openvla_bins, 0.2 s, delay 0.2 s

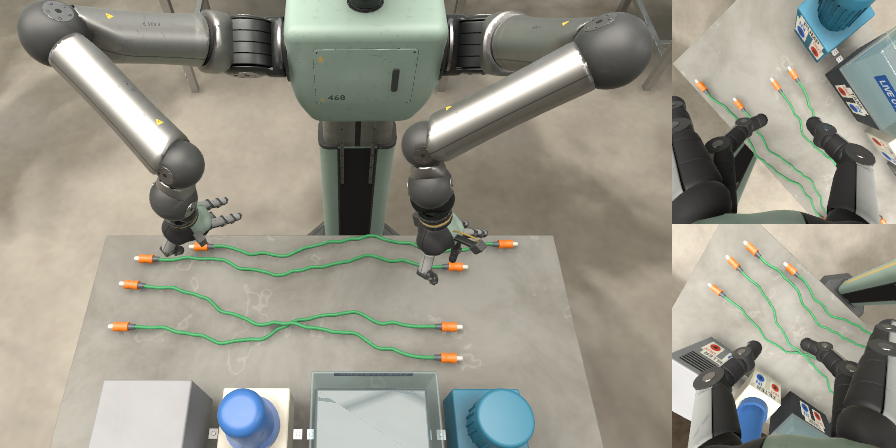R -299 31 1061, -13 32 94, 73 -61 31, 45, tips 0 -36 145, 23 100 132, 0 27 146, -23 100 132. L 218 84 1021, 26 63 73, -68 65 -33, 45, tips 0 36 145, 23 -103 129, 0 -27 147, -23 -103 129. Base. Camera 1286, -1 -50 -86

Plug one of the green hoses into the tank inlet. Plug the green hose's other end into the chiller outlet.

103 141 153 131 113 113 68 128 127 129 128 129 127 128 137 131 128 129 127 129 149 151 124 123 106 70 128 130 130 128 126 126 128 119 131 128 126 126 128 128 128
